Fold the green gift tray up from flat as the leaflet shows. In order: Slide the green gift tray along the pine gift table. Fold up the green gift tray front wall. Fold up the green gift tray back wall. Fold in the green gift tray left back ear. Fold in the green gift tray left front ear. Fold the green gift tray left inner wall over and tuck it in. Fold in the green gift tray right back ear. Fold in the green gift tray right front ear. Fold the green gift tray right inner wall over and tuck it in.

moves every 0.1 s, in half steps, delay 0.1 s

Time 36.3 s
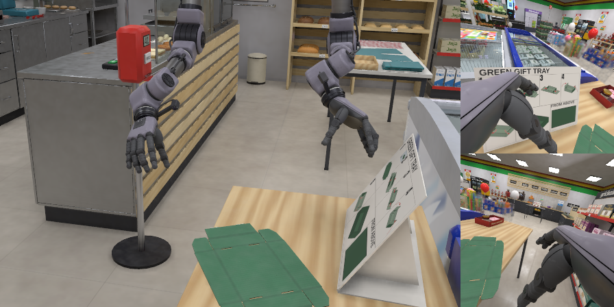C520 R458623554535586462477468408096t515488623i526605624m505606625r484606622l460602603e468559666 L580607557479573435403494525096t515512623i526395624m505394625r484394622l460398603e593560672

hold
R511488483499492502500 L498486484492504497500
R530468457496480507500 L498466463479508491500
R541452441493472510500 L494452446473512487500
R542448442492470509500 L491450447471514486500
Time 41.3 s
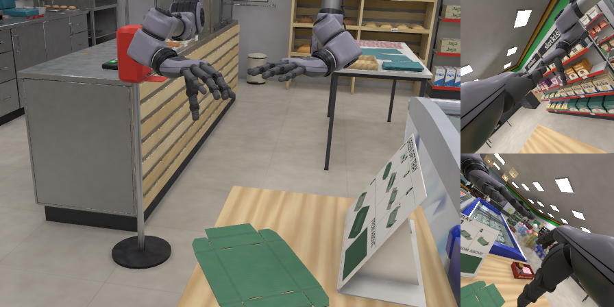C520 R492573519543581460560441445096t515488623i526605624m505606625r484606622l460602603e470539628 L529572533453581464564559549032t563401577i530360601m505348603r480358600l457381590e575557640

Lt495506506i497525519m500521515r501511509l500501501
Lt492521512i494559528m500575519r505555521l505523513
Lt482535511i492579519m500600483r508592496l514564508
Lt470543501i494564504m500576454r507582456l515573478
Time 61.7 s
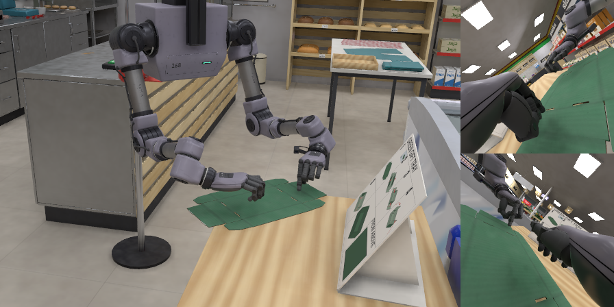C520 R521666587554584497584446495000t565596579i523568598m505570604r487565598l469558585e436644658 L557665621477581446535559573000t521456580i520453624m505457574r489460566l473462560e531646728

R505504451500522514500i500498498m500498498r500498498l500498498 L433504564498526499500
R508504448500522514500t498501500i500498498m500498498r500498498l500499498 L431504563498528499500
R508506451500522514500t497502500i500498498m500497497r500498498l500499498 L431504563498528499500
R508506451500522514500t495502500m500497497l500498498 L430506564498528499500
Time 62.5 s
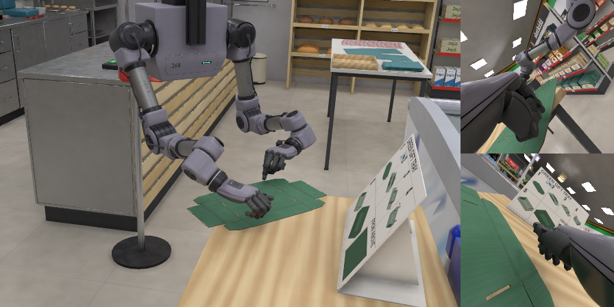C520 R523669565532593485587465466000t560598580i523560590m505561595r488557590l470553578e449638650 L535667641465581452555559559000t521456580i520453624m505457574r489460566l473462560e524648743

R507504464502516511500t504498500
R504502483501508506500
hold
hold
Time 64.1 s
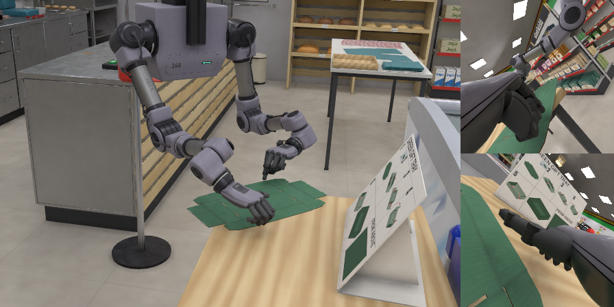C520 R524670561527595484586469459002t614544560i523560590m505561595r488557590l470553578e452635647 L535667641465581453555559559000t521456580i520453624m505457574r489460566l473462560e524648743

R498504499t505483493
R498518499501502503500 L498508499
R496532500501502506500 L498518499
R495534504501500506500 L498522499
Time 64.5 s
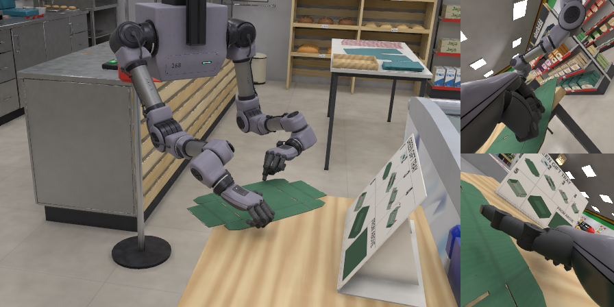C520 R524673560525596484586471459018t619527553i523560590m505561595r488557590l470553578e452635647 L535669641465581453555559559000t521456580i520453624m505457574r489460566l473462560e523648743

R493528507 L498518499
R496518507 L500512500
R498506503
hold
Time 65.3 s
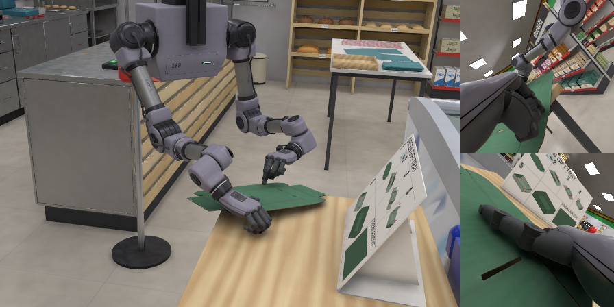C520 R521677564524596484587472459019t619527553i523560590m505562595r488557590l470553578e450637650 L535671641465581453555559559000t521456580i520454624m505457574r489460566l473462560e523648743

R484502528 L499498494498502499500
R491502518 L504480464500508493500i500497501
L506462432501514487500
R499502497 L499466409500520481500i500499500
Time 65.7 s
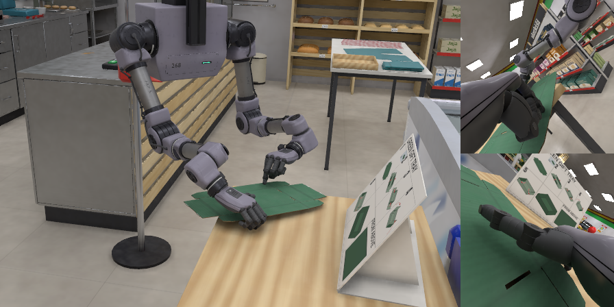C520 R519677568524596484587472459019t619527553i523560590m505562595r488557590l470553578e449639654 L536667634466582454561556556000t521456580i520453625m505457574r489460566l473462560e523648732

L490482401500524478500
L481492400500526478500
L480494409500524481500i500498501
L489506436499516487500i500498501
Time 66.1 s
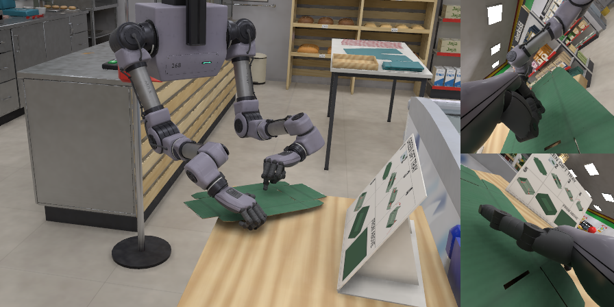C520 R519677567524596484587472459019t619527553i523560590m505562595r488557590l470553578e449639654 L533665613471587460578546543000t521456580i520454624m505457574r489460566l473462560e521641704

L500520467
L504530491
L504530498
L503522499i500501500
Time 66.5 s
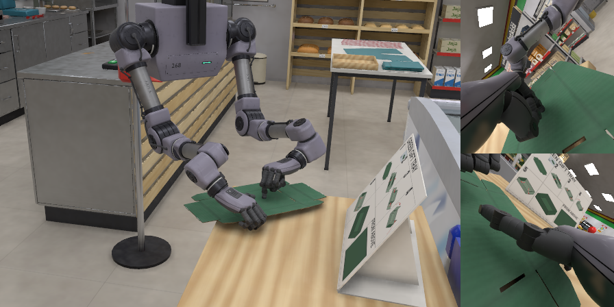C520 R519677567524596484587472459019t619527553i523561592m505562595r488557590l470553578e449639654 L533669608471587460580545540000t521456580i521452625m505457574r489460566l473462560e522638699

L501516503501500498500
Li500503499
hold
R498500503500498500500 Li500505498
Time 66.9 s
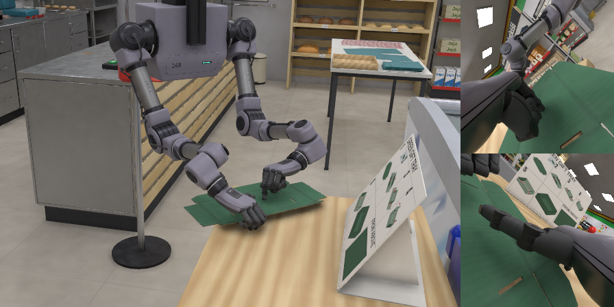C520 R519677567524596484587472459019t619527553i523561592m505562595r488557590l470553578e449639654 L534669608471587460580544539000t521456580i521450625m505457574r489460566l473462560e523638699

R497488512498488499500
R496474521495476497500 Li500506498
R495468526492472490500 Li500505498
R494474532491474485500
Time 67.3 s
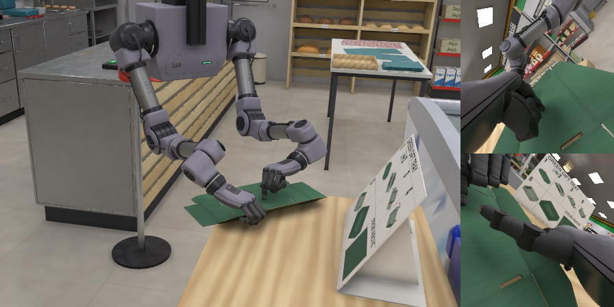C520 R519673571529594484591468472019t619527553i523561592m505561595r488557590l470553578e446640654 L534669608471587460580545539000t521456580i521451625m505457574r489460566l473462560e523638699

R495484537491476485500 Li500505498
R498492539493478486500 Li500504498
R496502540496484488500
R491508540498488489500i500499499
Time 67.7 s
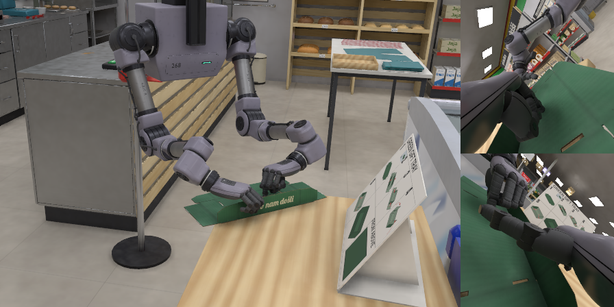C520 R518670578541590484590457489019t619527553i523561591m505561595r488557590l470553578e440643657 L533669608471587460580545539000t521456580i520453624m505457574r489460566l473462560e522638699

R489512531
R489516524499496497500
R491516518499498497500
R494514513499498497500
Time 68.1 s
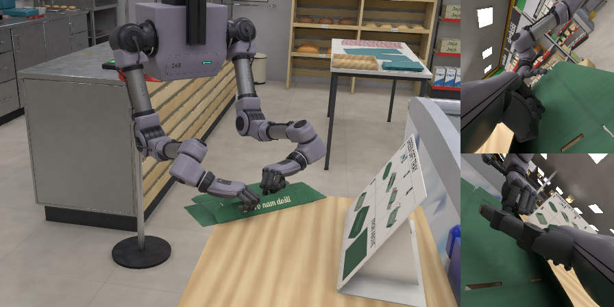C520 R517672583545588485588454492019t619527553i523561591m505561595r488557590l470553578e436645661 L533669608471587460580545539000t521456580i520453624m505457574r489460566l473462560e522638699

R502502501499496497500
R509488487499496497500
R516478472499496497500 Li500503499
R519474460500496496500
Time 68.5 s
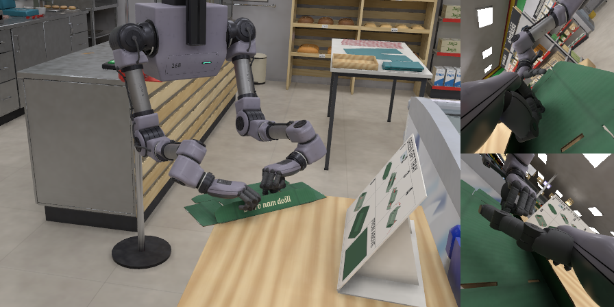C520 R519670580547587486587452495019t619527553i523560590m505561595r488557590l470553578e437644656 L533669608471587460580545539000t521456580i520453624m505457574r489460566l473462560e522638699

R517468459500494496500 Li500503499
R509458463501492498500 Li500502499
R492444483499488497500
R472434510497486493500
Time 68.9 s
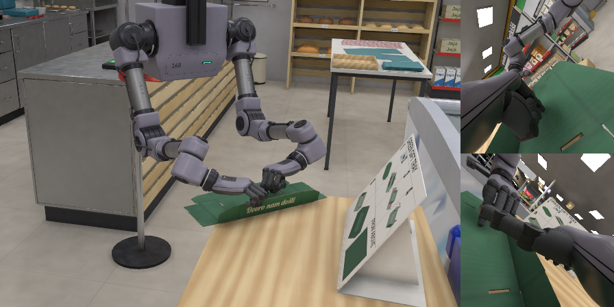C520 R521660573550586490586449500019t619527553i523560590m505561595r488557590l470553578e438640646 L534669608471587460580545539000t521456580i520452625m505457574r489460566l473462560e522638699

R452444541494488491500 L500514504i500502499
R446460558493492488500
R466482542
R487496516
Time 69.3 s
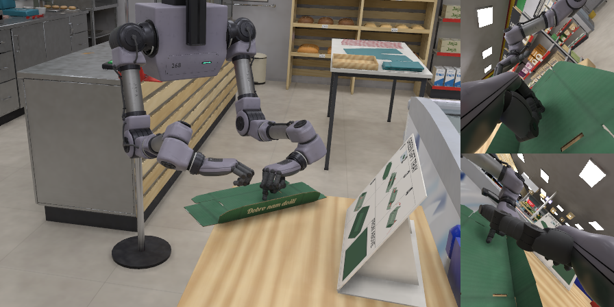C520 R511651582556582489583444508019t619527553i523560590m505561595r488557590l470553578e427644651 L533669608471587460580545539000t521456580i520453624m505457574r489460566l473462560e523638699

hold
R499502502500500500500 Li500500499
hold
Li500499500
Rt496492512i500501510m500501503
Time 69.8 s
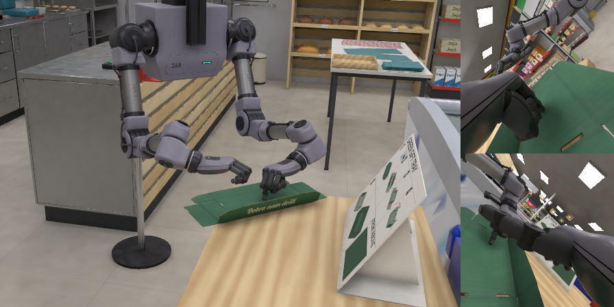C520 R511651582556582489583444508019t619527553i523560590m505561595r488557590l470553578e427644651 L534669608471587460580545539000t521456580i520452625m505457574r489460566l473462560e523638699

Rt480477538i500512528m500508514r500495497l500498499 Li500499500
Rt454468555i502533533m500525525r501491491l501495496 Li500499500
Rt426472551i503539520m500536523r501485482l502488489 Li500498500
Rt420485531i503529504m500534513r501488482l502487485
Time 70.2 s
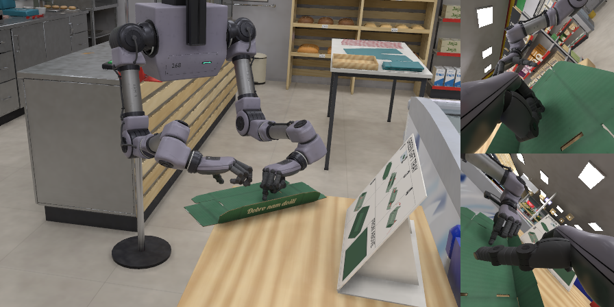C520 R511651582556582489583444508082t571492612i525593627m505586622r488547579l471546573e427644651 L534669608471587460580544539000t521456580i520452625m505457574r489460566l473462560e523638699

Li500498500
Rt476499502i500504499r500498494l500498494 Li500498500
Rt491499500m500502500l500499497 Li500497500
hold
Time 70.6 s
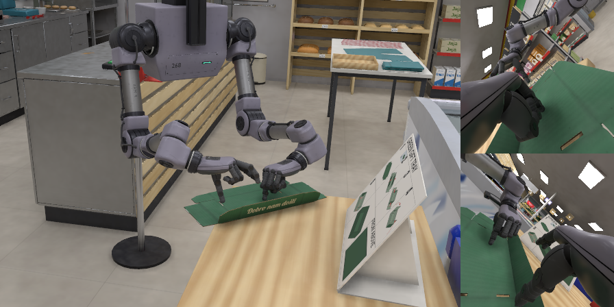C520 R511651582556582489583444508096t517488623i526605625m505606625r489540567l473538561e427644651 L534669608471587460580544539000t521456580i521451625m505457574r489460566l473462560e523638699

R493500515499500497500t498503501i500496501m500497500
R473502549497498493500t499506502i499492501m500494500l500500499 Li500497501
R457508582494496491500t500509502i499490501m500491500
R453512596491496487500t500510501i499491500m500490500
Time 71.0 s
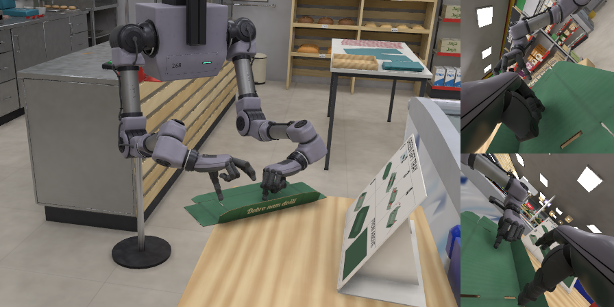C520 R507652591560579488580441510089t515494625i525597626m505600625r489540566l473538560e420647659 L534669608471587460581544539000t521456580i521450625m505457574r489460566l473462560e523638699

R457512596490498486500t500510500i499491500m500490500 Li500499500
R461514594490498486500t500509499i499490500m500489500
R467520595490496486500t500508500i499490500m500489500
R469526596490496486500t500509500i499490500m500489500 Li500499500
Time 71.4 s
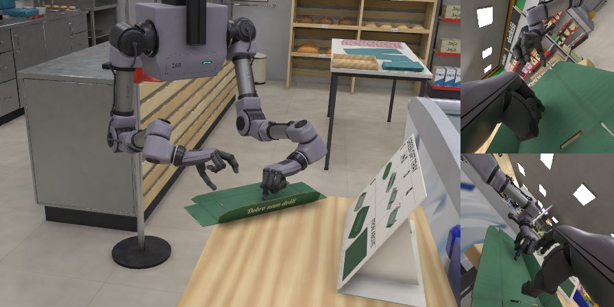C520 R499654611567572483574435517064t515506625i524584626m505585625r489540566l473538559e406649680 L534669608471587460580544539000t521456580i521451625m505457574r489460566l473462560e523638699

R474534595488498485500t500510500i499491500m500490500 Li500499500
R484546585487500487500t500509500i500496500m500495500
R495556563488500490500t500500499i500497499 Li500498500
R510558525t500512498i499492498m500492498r500500498l500500499
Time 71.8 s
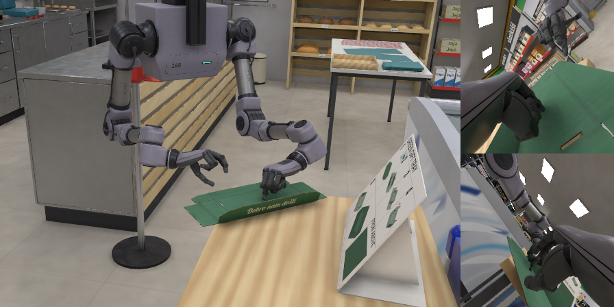C520 R495663629574563476567430523046t515516625i523576626m505577625r489540566l473538559e400645700 L534669608471587460580544539000t521456580i521451625m505457574r489460566l473462560e523638699

R520552494t500501500i500499500m500498500r500500499l500500501 Li500498500
R527538477t500502500i500500501m500499500l500500501
R529526473t500498501i500504501m500503501r500500501 Li500497500
R527518472
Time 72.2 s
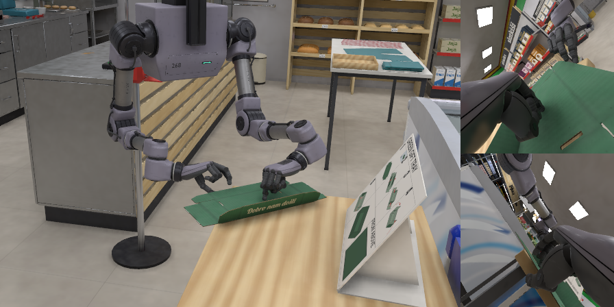C520 R501672625575562476567429524040t515519624i523574626m505574625r489540566l473538560e406647696 L534669608471587460580544539000t521456580i521451625m505457574r489460566l473462560e523638699

R520504477
R506480487
R499464494 Li500497500
R497462498
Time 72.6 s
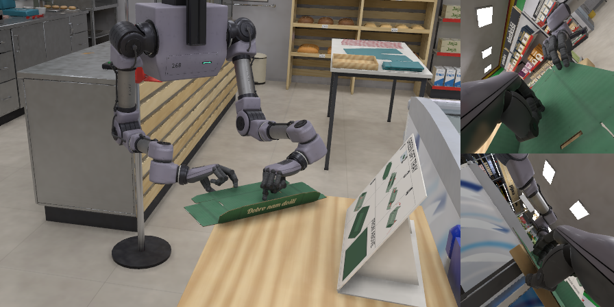C520 R503669622574563476567430524042t516518625i523575626m505575625r489540566l473538560e409647693 L534669608471587460581544539000t521456580i521451625m505457574r489460566l473462560e523638699

R500462496503500499500
R503462492t498501500
R508462488503498502500t498501499
R512466482509494504500t498502499 Li500497500
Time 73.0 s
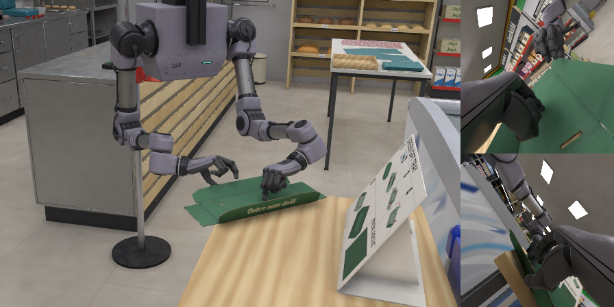C520 R504662621574563478567429523044t516516625i523575626m505575625r489540566l473538560e411648692 L534669608472587460580544539000t521456580i521451625m505457574r489460566l473462560e523638699

R515470474512490503500
R516478468513486506500t498507499 Li500497500
R520486465515484507500t498508499
R521498464515486510500t497509499
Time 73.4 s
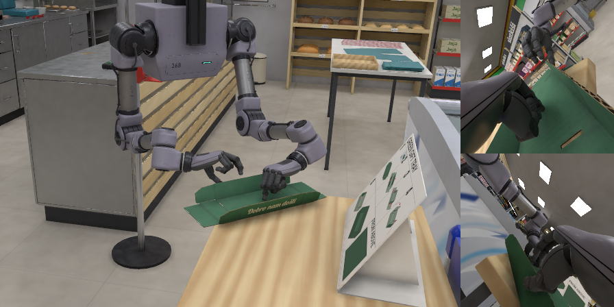C520 R508657615573568492568430522046t516514624i523575626m505575625r489540566l473538560e415649679 L534669608472587460581544540000t521456580i521451625m505457574r489460566l473462560e523638699

R521504464512486510500t497509499 Li500496501
R519508467510488511500t496507499
R515512474507490512500
R509516482505494508500t497500500
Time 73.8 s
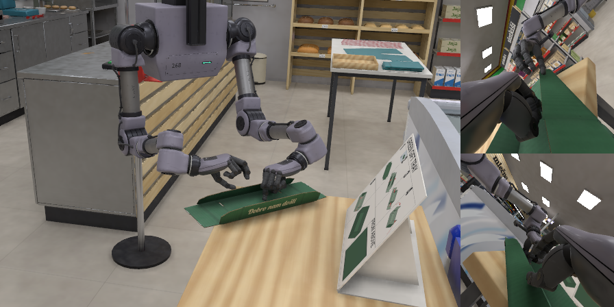C520 R512658608568574504571433522036t515524623i523575626m505575625r489540566l473538560e421648667 L534669608472587460581544540000t521456580i521450625m505457574r489460566l473462560e523638699

R508518488501496506500
R507520490501496506500t498496501 Li500497500
R505514496t497494502
R496496509503498499500t496491502
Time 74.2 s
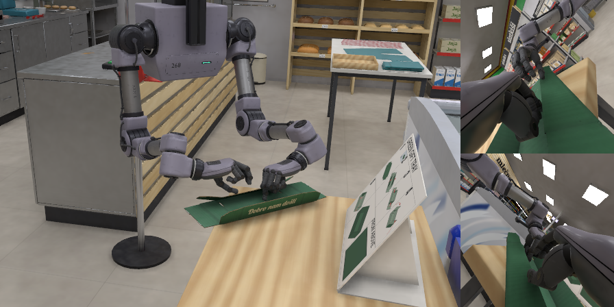C520 R513660606565576507573436523033t517527623i523575626m505575625r489540566l473538560e423648663 L534669607472587460581544539000t521456580i521451625m505457574r489460566l473462560e523638699

R487484527503500495500t495489502
R476486537504502491500t496489502
R466494542504502491500t498492501 Li500497500
R457500541506504494500t499495500 Li500497500
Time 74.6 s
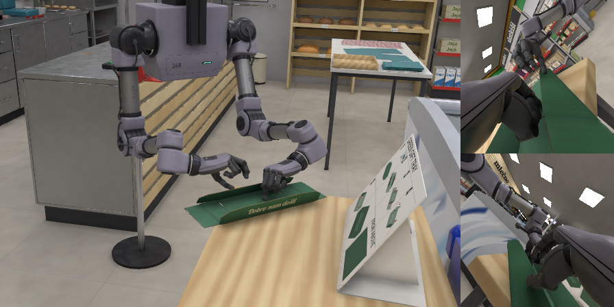C520 R509657613569572508570432521044t512516625i523575626m505575625r489540566l473538560e417649669 L534669608472587460580544539000t521456580i521450625m505457574r489460566l473462560e523638699

R449504531507504497500t500497500
R438506508507502500500t502502499 Li500497500
R429508481508500503500t503504500
R423508465509498501500 Li500498500
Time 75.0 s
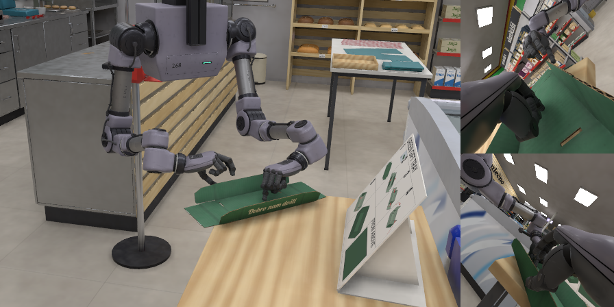C520 R496658614569572510570431516044t514516625i523575626m505575625r489540566l473538560e399647668 L534669608472587460580544539000t521456580i521450626m505457574r489460566l473462560e523638699

R433508467509496501500t501502500
R464504482504498500500l500500499
hold
R501502503
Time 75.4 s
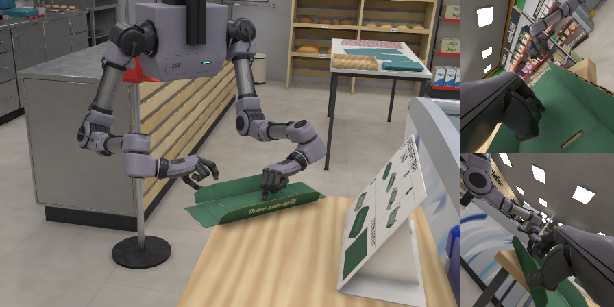C520 R488658610568572514570430514042t515518625i523575626m505575625r489540566l473538559e388643660 L534669608472587460581544539000t521456580i521450625m505457574r489460566l473462560e523638699

hold
R498500492499498502500
R504498472498494506500
R512494455500490507500
